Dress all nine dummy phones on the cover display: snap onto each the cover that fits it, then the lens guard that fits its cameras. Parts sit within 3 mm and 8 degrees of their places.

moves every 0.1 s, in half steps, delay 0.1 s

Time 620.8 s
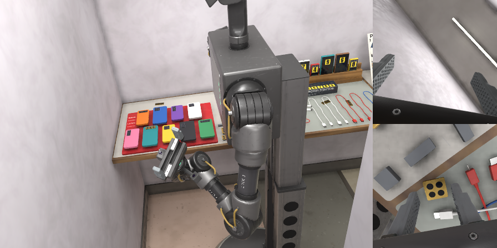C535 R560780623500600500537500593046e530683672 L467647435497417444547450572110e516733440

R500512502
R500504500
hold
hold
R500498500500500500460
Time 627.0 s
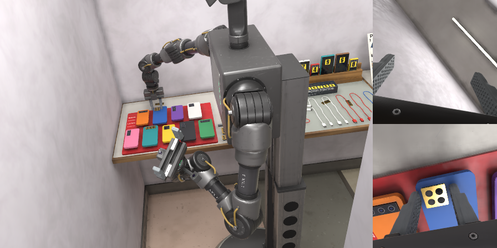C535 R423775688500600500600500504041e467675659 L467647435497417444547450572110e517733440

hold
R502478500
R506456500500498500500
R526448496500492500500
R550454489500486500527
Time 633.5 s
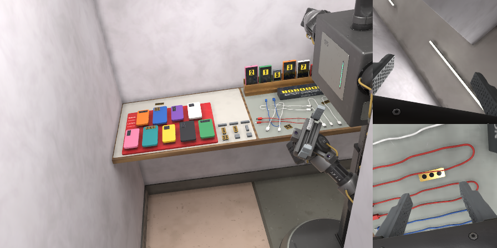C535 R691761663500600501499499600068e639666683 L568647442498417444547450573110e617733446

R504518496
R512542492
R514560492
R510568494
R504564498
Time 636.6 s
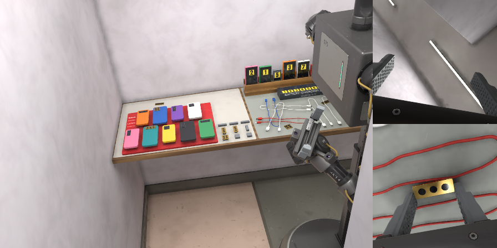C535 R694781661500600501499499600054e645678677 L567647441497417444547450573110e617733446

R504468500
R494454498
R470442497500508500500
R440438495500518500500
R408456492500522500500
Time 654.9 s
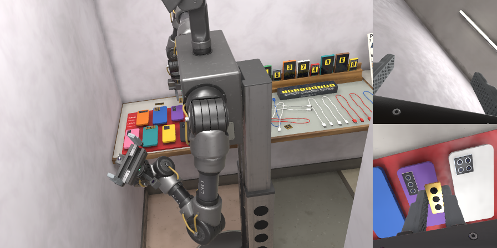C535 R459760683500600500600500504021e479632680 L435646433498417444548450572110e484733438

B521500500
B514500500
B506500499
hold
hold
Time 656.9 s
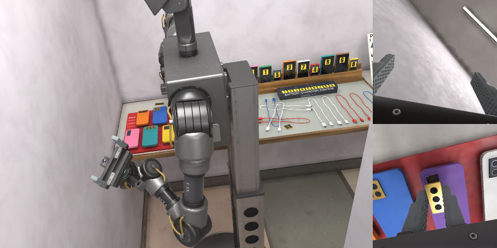C535 R448769685501600500600499504021e469638680 L425647432497417444547450572110e474733437

R500524500
R502516498
R500514500
R500512500
R500510500
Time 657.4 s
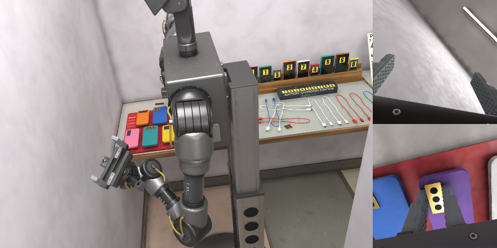C535 R448774685500600500600500504021e469645679 L425647432497417444547450572110e474733437

R500510500
hold
R500506500
R500502498500500500514
R502500498500500500509
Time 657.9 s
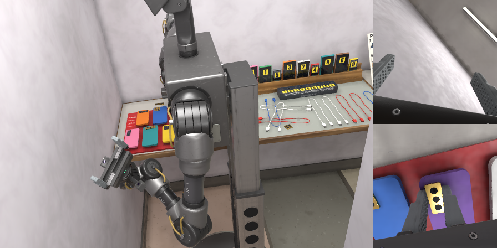C535 R448774685500600500600500504021e469645679 L425647432497417444547450572110e475733437

hold
hold
hold
hold
R498500500
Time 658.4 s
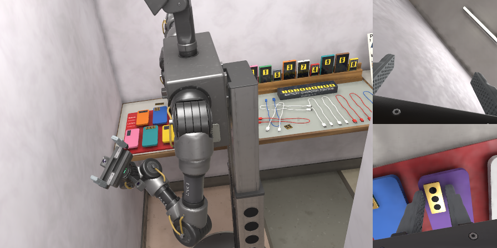C535 R448774685500600500600500504030e469645679 L425647432497417444547450572110e474733437

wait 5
R500498500
hold
hold
hold
R500478500
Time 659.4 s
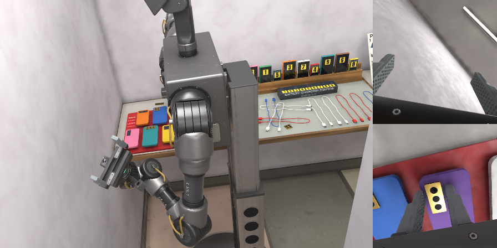C535 R448774685500600500600500504030e469645679 L425647432497417444547450572110e474733437

R496458502500504500500
R488458516500520500500
R478472526500538500503
R473484537500554500500
R471492539498562500500
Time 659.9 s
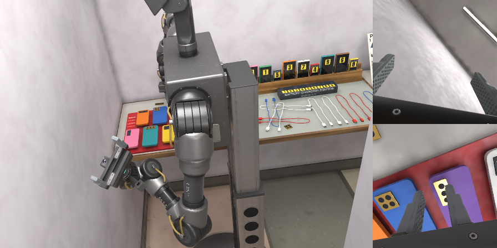C535 R445766689500600500599500485030e469639680 L425647432497417444547450572110e474733437

R471496541498564500500
R473498541500564500500
R473498539500564500500
R471498537500564500500
R471498539502564500500
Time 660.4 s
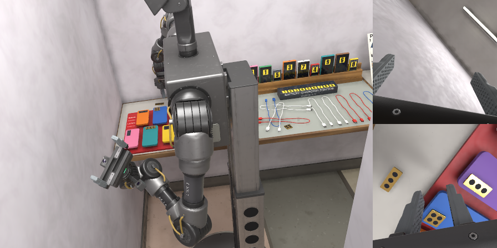C535 R437765700500600499573499432033e468643679 L425647432497417444547450572110e474733437

R471502541500564500500
R473502541500564500500
R471500539500562500500
R473498535500558500500
R477500530502552498500
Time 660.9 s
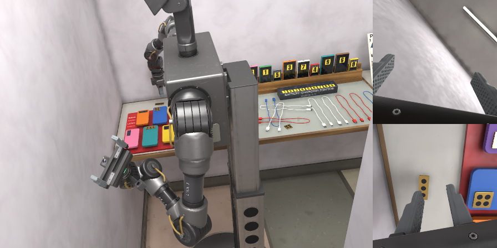C535 R429765711499600499522499402033e465653678 L425647433497417444547450572110e474733437

R482500522502540498500
R488500514500526500500
R494498508500512500500
R498500502500504500500
hold
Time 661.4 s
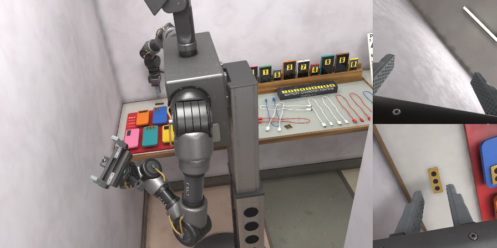C535 R425765715500600499495499400033e460660676 L425647433497417444547450572110e474733437

hold
R494516500
R488534502
R488550500
R492556500
R496552500
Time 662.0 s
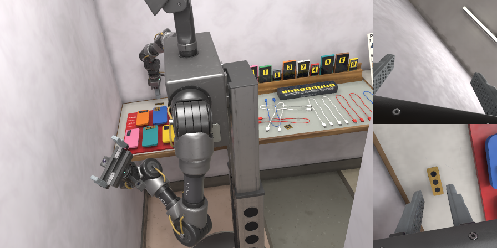C535 R424772715500600499495499400033e454668673 L425647432497417444547450572110e474733437

R498544500
R500532500
R500522500
R498510502
hold
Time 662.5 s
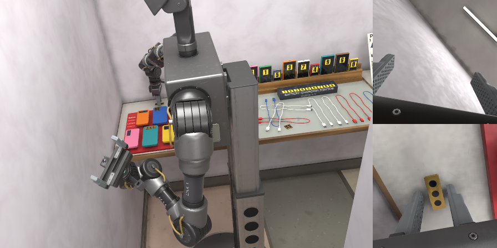C535 R423782715500600499495499400033e444681664 L424647432497417444547450572110e474733437

R500500500
hold
hold
R500500500500500500467
hold
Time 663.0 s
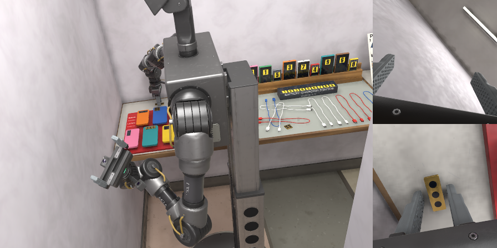C535 R423783715500600499495499400033e443681664 L425647432497417444547450572110e474733437

hold
hold
R500496500
R502476500
R500454496
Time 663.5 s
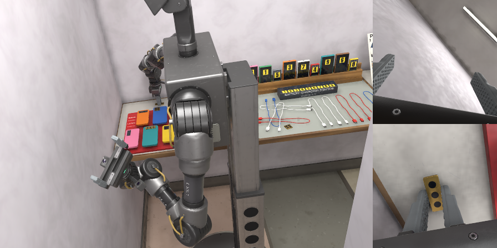C535 R423782715500600499495499400019e443681664 L425647432497417444547450572110e474733437

R488434484500498500500
R475428466500496500500
R459438443500494500500
R440462415498492500500
R430484401498492500500
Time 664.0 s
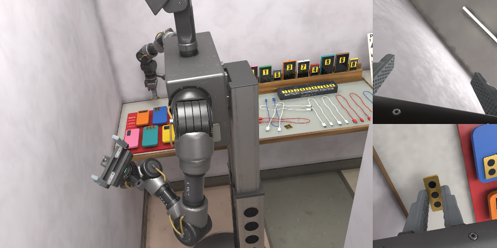C535 R418768709500600500498500400019e458665675 L425647433498417444548450572110e474733437

R430498403498494500500
R443508421498494500500
R461512445e480516488
R477512466500498500500
hold
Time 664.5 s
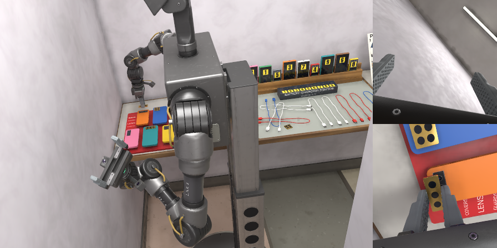C535 R402767687500600499503499400019e454667673 L424647432497417444547450572110e474733437

R500502496
hold
hold
R502512500
R502526500500498500500
R502528500
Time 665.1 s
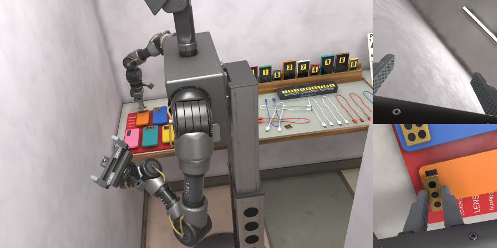C535 R401768685500600500504500400019e453668672 L425647432497417444547450572110e475733437

R500522500
R500518500
R500514500
R500510500
R500510500
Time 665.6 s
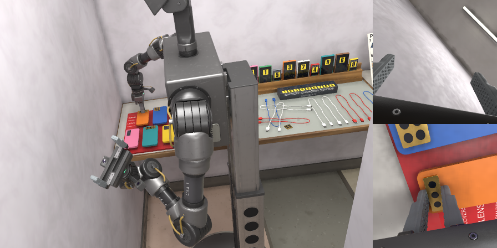C535 R402774685500600500504500400019e451672671 L425647432497417444547450572110e475733437

hold
R500510500500500500500
R500506500
R500500500500500500514
R500500500500500500509
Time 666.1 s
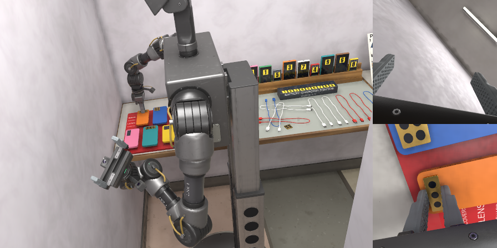C535 R402774685500600500504500400019e451672670 L425647432497417444547450572110e475733437

hold
hold
hold
hold
hold
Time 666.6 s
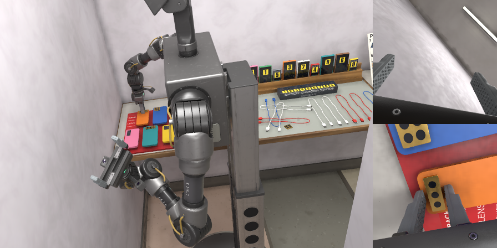C535 R402774685500600500504500400028e452672671 L425647432497417444547450572110e474733437

R500478500
R508456496500498500500
R538454481500480500500
R571470463500460500503
R595484450500448500500
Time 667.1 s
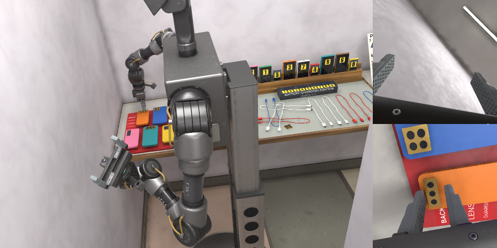C535 R407767683500600500514500401028e456665674 L424647432497417444547450572110e474733437

R607492444498440500500
R609498442498436500500
R611500442498436500500
R611500442498438500500
R611498442498438500500
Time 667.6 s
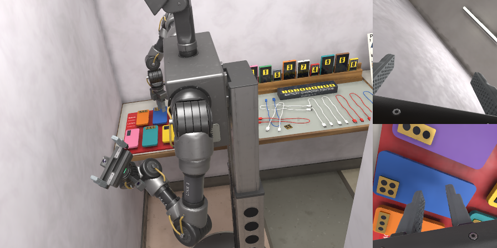C535 R435766668500600500565500424031e467644679 L425647432497417444547450572110e475733437

R609498444500438500500
R605498446500440500500
R599500448500442500500
R595502452500446500500
R595502452500450498500
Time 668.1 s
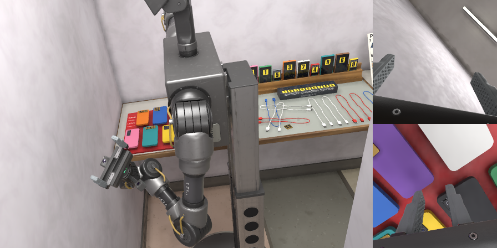C535 R463765653500600500595500470031e468636679 L425647432497417444547450572110e474733437

R593500454498456498500
R595500452498464500500
R601500448500472502500
R605500446500484502500
R607502448
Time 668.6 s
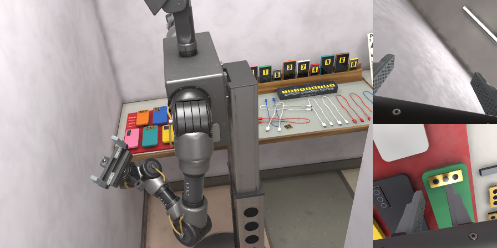C535 R490765640500600500600500503031e472644680 L424647432497417444547450572110e474733437

R599502452
R589500454
R567498465502500500500
R546500475
R522500488
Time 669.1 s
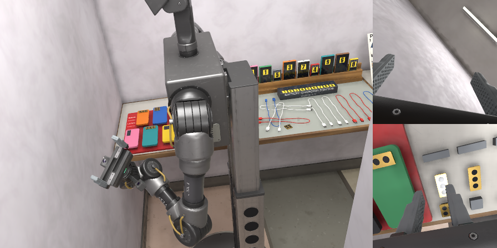C535 R512765630500600500600500504031e487661677 L425647432497417444547450572110e474733437

R506500496
hold
hold
hold
hold
R500522488
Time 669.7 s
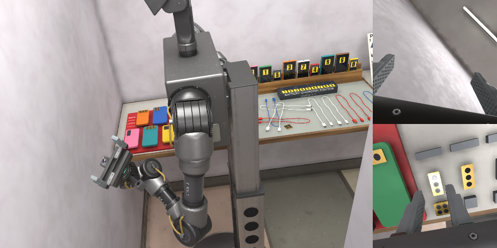C535 R515765628500600500600500504031e490663676 L425647432497417444547450572110e475733437

R500544480e508542488
R500554484
R500556492
R498546498
R498532500
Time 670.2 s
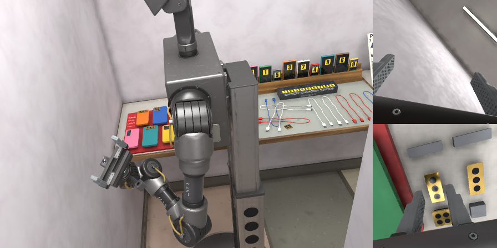C535 R515778625500600500600500504031e491672673 L425647432497417444547450572110e474733437

R500516502
R500506500
hold
hold
R500498500500500500497
R500498500500500500496
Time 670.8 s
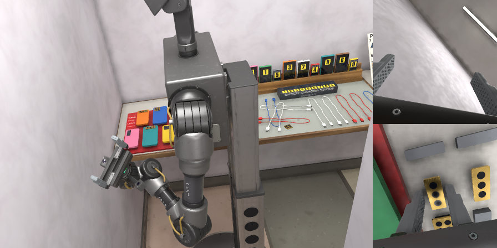C535 R515781625500600500600500504031e491674673 L425647432497417444547450572110e474733437

R500500500500500500508
R500500500500500500497
hold
hold
hold
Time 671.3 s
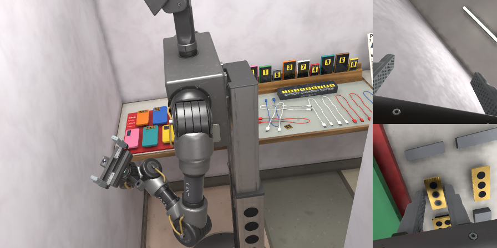C535 R514781625500600500600500504029e491674673 L425647432497417444547450572110e474733437

R500500500500500500497
hold
R500500500500500500497
hold
hold
R500500500500500500496
R500500500500500500508
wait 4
R500478500500500500490
R496454498
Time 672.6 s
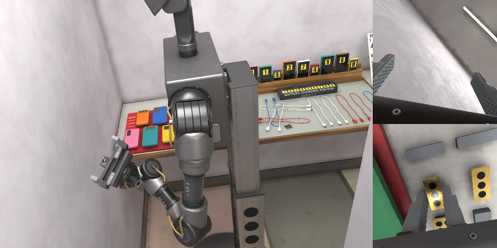C535 R514781625500600500600500504022e491674673 L425647432497417444547450572110e474733437

R476438500
R450438503
R426454505
R408474506
R402488508
